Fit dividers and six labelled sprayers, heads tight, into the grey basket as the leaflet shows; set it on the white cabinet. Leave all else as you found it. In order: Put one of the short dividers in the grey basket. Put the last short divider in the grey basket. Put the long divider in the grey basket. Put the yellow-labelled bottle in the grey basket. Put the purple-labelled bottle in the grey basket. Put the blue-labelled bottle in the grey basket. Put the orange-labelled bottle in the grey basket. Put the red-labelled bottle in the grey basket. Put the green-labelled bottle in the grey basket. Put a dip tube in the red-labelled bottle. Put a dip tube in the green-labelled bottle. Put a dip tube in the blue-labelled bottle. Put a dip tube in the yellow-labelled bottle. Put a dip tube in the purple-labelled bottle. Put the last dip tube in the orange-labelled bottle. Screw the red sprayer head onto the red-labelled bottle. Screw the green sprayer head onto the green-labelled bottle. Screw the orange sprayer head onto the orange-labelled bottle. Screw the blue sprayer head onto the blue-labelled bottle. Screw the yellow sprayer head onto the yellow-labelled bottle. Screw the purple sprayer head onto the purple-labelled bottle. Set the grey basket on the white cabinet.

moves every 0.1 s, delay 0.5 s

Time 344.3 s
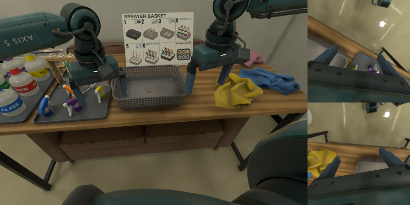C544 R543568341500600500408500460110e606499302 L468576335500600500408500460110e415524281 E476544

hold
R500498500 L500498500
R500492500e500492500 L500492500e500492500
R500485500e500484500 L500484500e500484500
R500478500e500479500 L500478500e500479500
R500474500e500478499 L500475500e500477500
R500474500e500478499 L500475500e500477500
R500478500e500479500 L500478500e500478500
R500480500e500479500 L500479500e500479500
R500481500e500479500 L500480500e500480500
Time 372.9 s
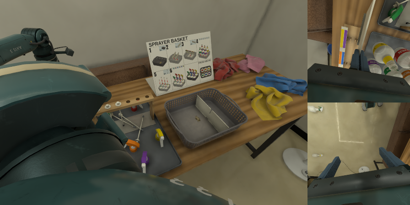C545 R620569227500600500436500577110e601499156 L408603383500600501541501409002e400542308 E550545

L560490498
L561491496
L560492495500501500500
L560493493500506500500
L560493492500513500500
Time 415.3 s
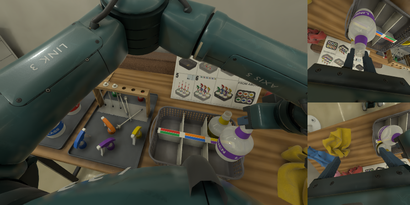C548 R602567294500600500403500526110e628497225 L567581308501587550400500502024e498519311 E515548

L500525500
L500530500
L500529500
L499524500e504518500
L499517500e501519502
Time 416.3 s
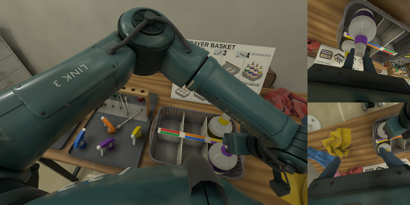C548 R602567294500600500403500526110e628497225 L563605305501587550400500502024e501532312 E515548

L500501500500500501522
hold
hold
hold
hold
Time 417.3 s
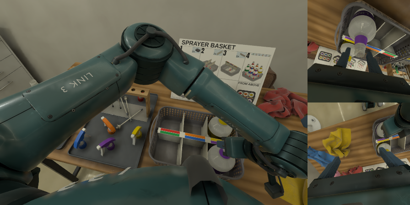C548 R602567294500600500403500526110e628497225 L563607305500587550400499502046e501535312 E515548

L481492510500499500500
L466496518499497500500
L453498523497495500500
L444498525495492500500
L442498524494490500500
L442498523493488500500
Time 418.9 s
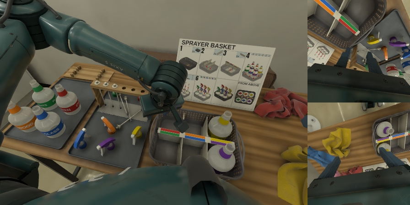C548 R602567294500600500403499526110e628497225 L505599328490595531405500469046e439527329 E515548

L439498508494488497500
L440497507494488496500
L439497506495488496500
L439498504495489496500
L439498503495489496500
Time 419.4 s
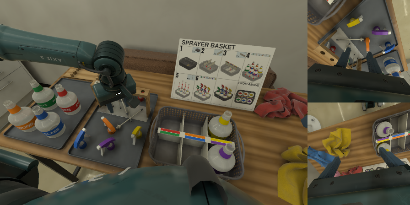C548 R602567294500600500403500526110e628497225 L468597336490598516415500447046e398531309 E515548

L438498502496490497500
L438498501498493498500
L440498499499496499500
L443498499
L455500499e497508481
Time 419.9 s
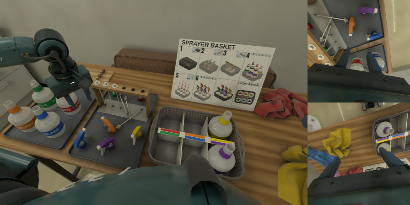C548 R602567294500600500403500526110e628497225 L435596339497600504429500430046e380537284 E515548

L469501499e499508489
L485501499
hold
L500500500
hold
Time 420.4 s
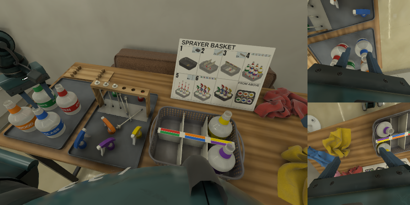C548 R602567294500600500403500526110e628498225 L403595339500600500436500423046e375541268 E515548

hold
hold
L501500501
hold
hold
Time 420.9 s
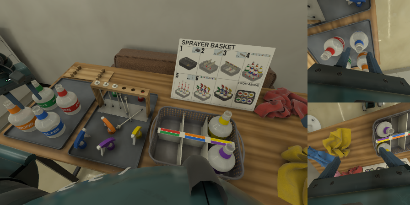C548 R602567294500600500403500526110e628497225 L397595339499600500436500423046e375542266 E515548

hold
L497514500
L495527500
L496530500
L498524500500500500474
L500513499
L500504500
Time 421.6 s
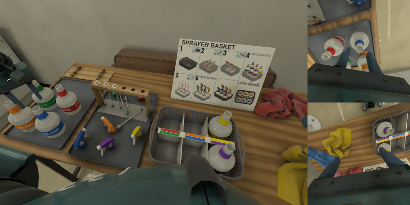C548 R602567294500600500403500526110e628497225 L397597339499600501436500423046e375542267 E515548

hold
L500500500
hold
L500498500
L501486500
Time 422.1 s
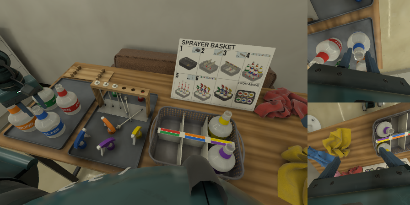C548 R602567294500600500403500526110e628497225 L396608339499600500436500423032e375542267 E515548

L504472500
L516461497500502500500
L529456494500504500500
L543461491500507500500
L552470489499509500500
L558478487499511500500
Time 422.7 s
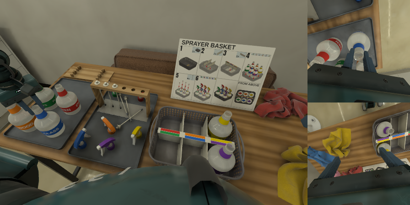C548 R602567294500600500403500526110e628497225 L396603339499600500436500423025e375542267 E515548

L560484487499511499500
L561489487500510499500
Re500500500 L562492486500510499500e515483536
L562494486500511499500
L561495487500511499500
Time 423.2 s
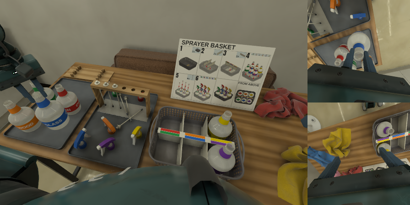C548 R602567294500600500403500526110e628497225 L413585335499600501429500430025e376540271 E515548

L562498486499511499500
L563499487499511499500
L563500487500511499500e546481545
L562501486500510499500e553480541
L562501486500510500500
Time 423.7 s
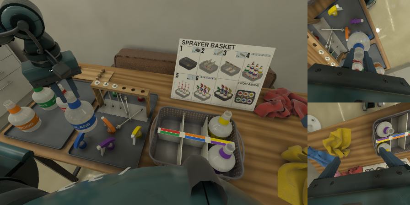C548 R602567294500600500403500526110e628497225 L450579327499600501415500447025e385530293 E515548

L562502487500511499500
L563503487500511499500
L563503487500510499500e565493521
L563503487500509499500e566494514
L562503488500507499500e565497508
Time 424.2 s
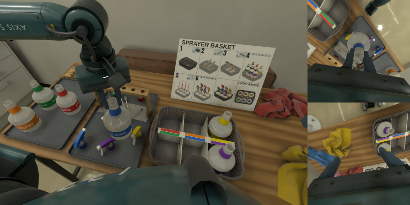C548 R602567294500600500403500526110e628497225 L483578319499600500406499466025e412520317 E515548

L561503488500504499500e563501503
L558503488e559502498
L546504491e546503495
L532504494e531502495
L516503498
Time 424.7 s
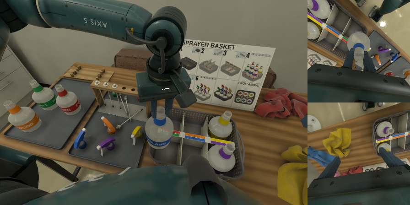C548 R602567294500600500403500526110e628497225 L517580312499600500401499484025e447516327 E515548

hold
hold
hold
L501508500
L503516500
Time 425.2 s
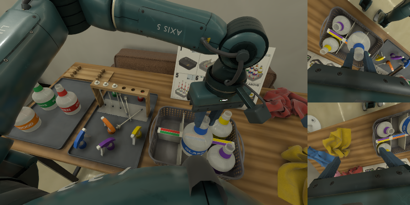C548 R602567294500600500403500526110e628497225 L541582306499600500401500486025e468518326 E515548

L502519500
L501519500
L500520500
L500521500
L500525500
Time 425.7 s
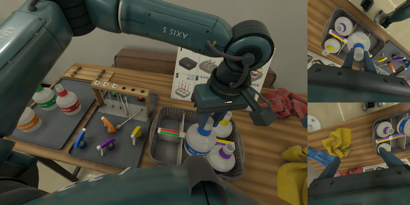C548 R602567294500600500403500526110e628497225 L541584306500600500401500486025e469520326 E515548

L500529500
L500527500
L500521500
L499515500
L499511500
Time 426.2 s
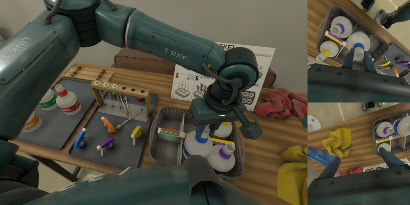C548 R602567294500600500403500526110e628497225 L542594307500600500401500486025e471524327 E515548

L500506500
hold
hold
L500501500500500500521
hold
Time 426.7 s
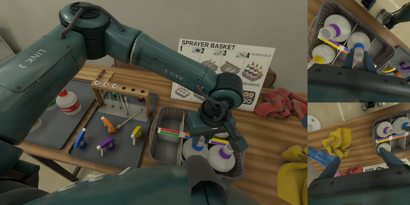C548 R602567294500600500403500526110e628497225 L542607307500600500401500486025e472531327 E515548

hold
hold
L500497500
L500487500
L499476501
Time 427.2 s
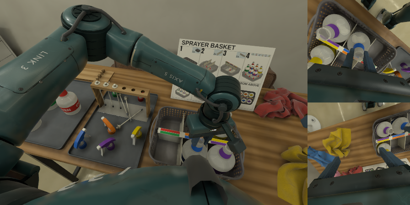C548 R602567294500600500403500526110e628497225 L542608307500600500401500486030e472532327 E515548

L493471504
L485473508500499500500
L469481516500497500500
L454489523500494500500e450490505
L446496526500492501500e444492502
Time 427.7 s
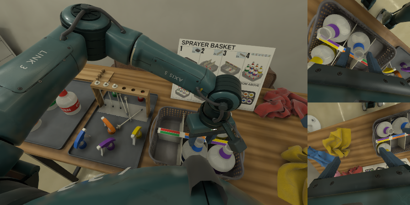C548 R602567294500600500403500526110e628497225 L542605307500600500401500486046e471529327 E515548

L444500525499491501500
L443501524499490500500
L442501523500489500500
L442500522500489501500
L442500522500489501500e446501479
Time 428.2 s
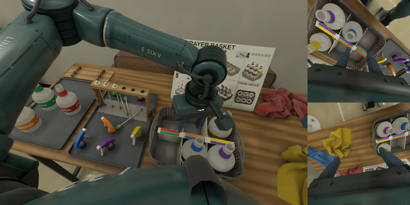C548 R602567294500600500403500526110e628498225 L526594315500600501402500479046e450523329 E515548

L442500521500489501500
L442501519500489501500
L441501517500489501500
L441500516500489500500
L440500516500489500500
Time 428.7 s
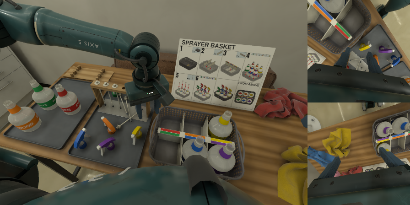C548 R602567294500600500403500526110e628497225 L495594328500600500408500461046e418524322 E515548

L440501515500489501500
L440501513500489501500
L440500512500489501500
L439500510500489501500
L439501509500489501500
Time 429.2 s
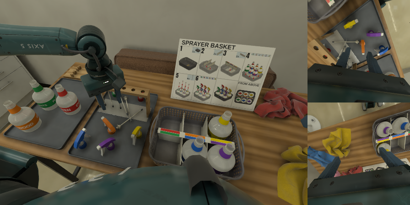C548 R602567294500600500403500526110e628497225 L462594337501600500418500443046e393530303 E515548

L439501508500490501500
L438501507500489500500
L438500506500489500500
L439500505500490501500
L439500503501492501500
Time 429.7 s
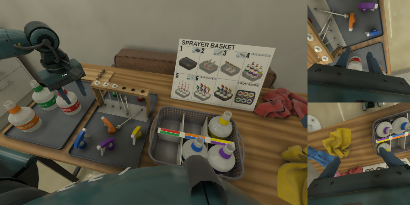C548 R602567294500600500403500526110e628497225 L433595344500600500430500428046e382535288 E515548

L439501502501494501500
L440501501e500504494
L443501500500499501500e501503499
L455501500e501501501
L470502500e502499503
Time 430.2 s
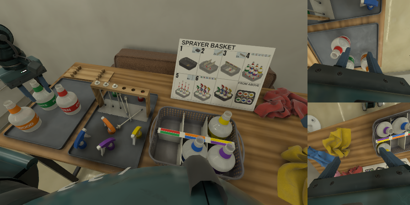C548 R602567294500600500403500526110e628497225 L396595347500600499447500415046e376539273 E515548

L485502500e502500502
Le500501501
hold
hold
L501513498
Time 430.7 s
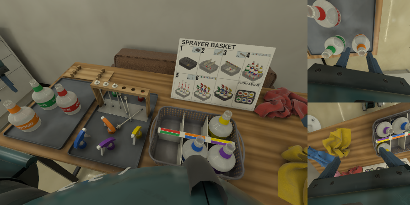C548 R602567294500600500403500526110e628497225 L369595347500600500451500413046e376540272 E515548

L501525497
L501527497
L500522499500500500473
L500513500
hold
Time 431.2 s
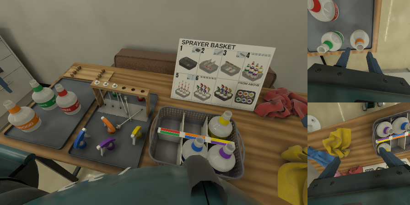C548 R602567294500600500403500526110e628497225 L365596347500600500451500413046e376540272 E515548

hold
hold
hold
L501498500
L502487500
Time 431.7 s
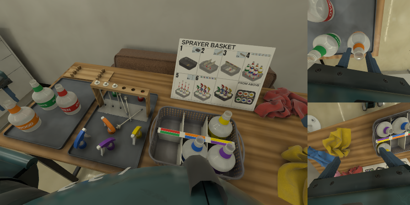C548 R602567294500600500403500526110e628497225 L365607346500600500451500413032e376540272 E515548

L507474500
L523467499500502500500
L541468498500504500500
L553474497500506500500
L560480497499508499500
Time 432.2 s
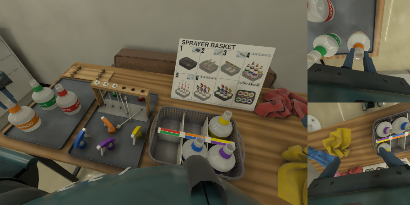C548 R602567294500600500403500526110e628497225 L365605346499600500451500413025e376540272 E515548

L563485497499510499500
L564488496499511499500
L564490496500510499500
L564491496500510499500
Re500500501 L564493496500510499500e510487528
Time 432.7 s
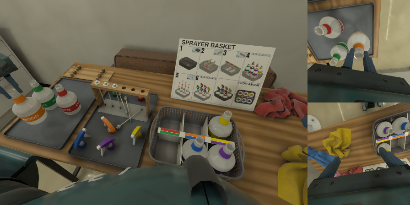C548 R602567294500600500403500526110e628497225 L387590345499600500443500418025e376540271 E515548

L564494497500511499500
L564493497500510499500
L565496496499510500500
L564496497500510500500
L564496496500511499500
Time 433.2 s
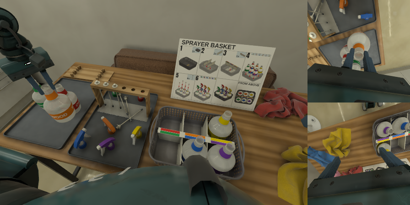C548 R602567294500600500403500526110e628497225 L422585343499600500428500430025e379536281 E515548

L565496496500511499500e538480539
L564497497500510499500
L564496497500510499500
L563497497500510499500
L563497497500509499500
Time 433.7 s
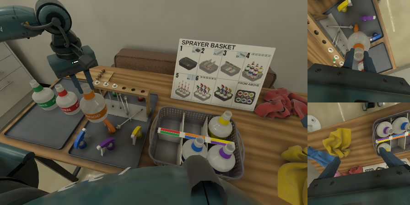C548 R602567294500600500403500526110e628497225 L457582341499600500416499446025e392527302 E515548

L564497497500508500500e556489523
L564497497500506500500
L564497497501504499500
L564498496
L563498497
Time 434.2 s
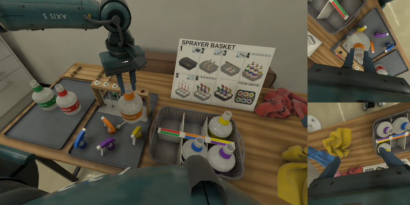C548 R602567294500600500403500526110e628497225 L492580339500600500407500462025e419520321 E515548

L563499497
L561502497e561503494
L548505498
L532507499
L515506501
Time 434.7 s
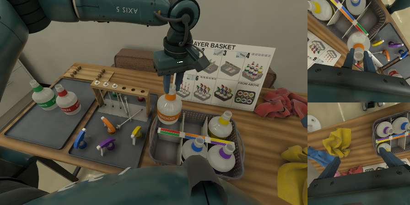C548 R602567294500600500403500526110e628497225 L526579337500600500405500468025e452518328 E515548

hold
hold
hold
hold
hold
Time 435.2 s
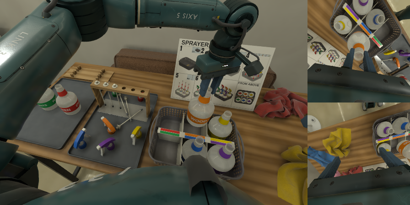C548 R602567294500600500403500526110e628497225 L549581335500600500405500468025e474520325 E515548

L500508500
L500517500
L500520500
L500519500
L500519499
L499522499
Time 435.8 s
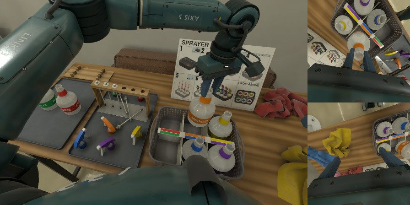C548 R602567294500600500403500526110e628497225 L549582335500600500405500468025e474521325 E515548

L499526500
L500529500
L500526500
L500521500
L500516500
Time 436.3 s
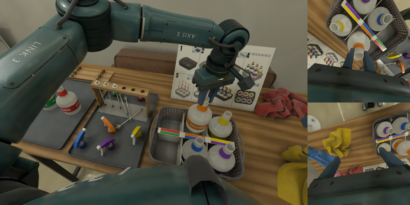C548 R602567294500600500403500526110e628497225 L549593335500600500405500468025e474526326 E515548

L500511500
L500506500
hold
hold
hold
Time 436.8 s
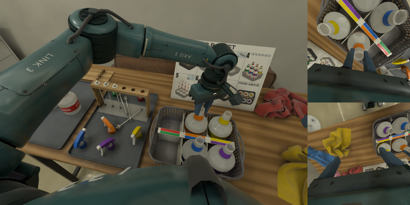C548 R602567294500600500403500526110e628497225 L549607335500600500405500468025e475534326 E515548

L500500500
hold
hold
hold
L500500500500500500521
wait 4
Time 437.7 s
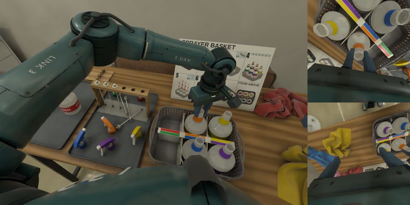C548 R602567294500600500403500526110e628497225 L549608335500600500405500468025e476534327 E515548

hold
L500496500
L500484500
L495473503
L484467510500499501500
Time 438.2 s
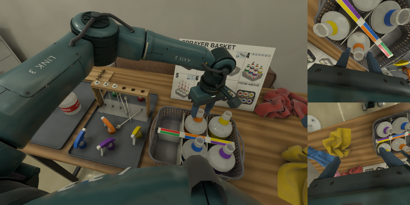C548 R602567294500600500403500526110e628497225 L549608335500600500405500468046e476534326 E515548

L470470518500498501500
L456479525500497500500
L447490529500496500500
L443498529500495500500
L442501528499494500500
L442502526499494501500e452498496
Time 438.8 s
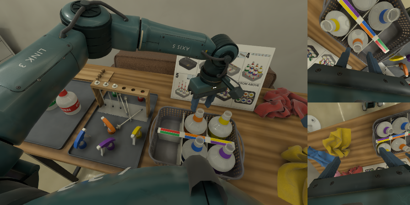C548 R602567294500600500403500526110e628497225 L546598337500600500405500468046e472529327 E515548

L441502524500494501500
L441501521500495500500
L439502520500495500500
L438502519500494501500
L439502516500494501500
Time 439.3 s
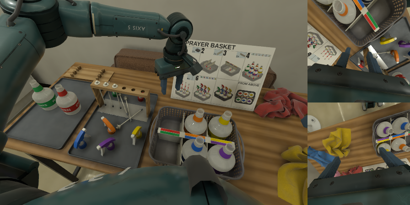C548 R602567294500600500403500526110e628498225 L515592353500600500409500459046e441526329 E515548

L438501514500494501500e463501482
L438501513500495501500e466501481
L437502511500495500500e467502479
L437503508500494500500
L437501507500494501500
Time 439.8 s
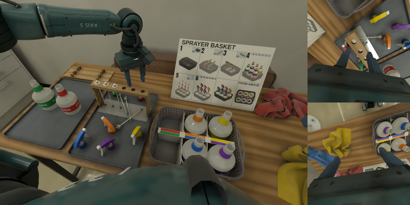C548 R603567294500600500403500526110e628497225 L485593364500600500413500451046e422527324 E515548

L436501506500495501500
L437502503500496500500
L437502501500496500500
L438501500
L444502499
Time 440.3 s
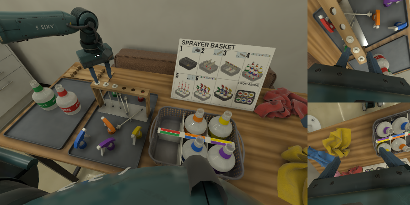C548 R602567294500600500403500526110e628497225 L447594370500600500419500441046e400529310 E515548

L457503498
L473503498
L488502499
hold
hold
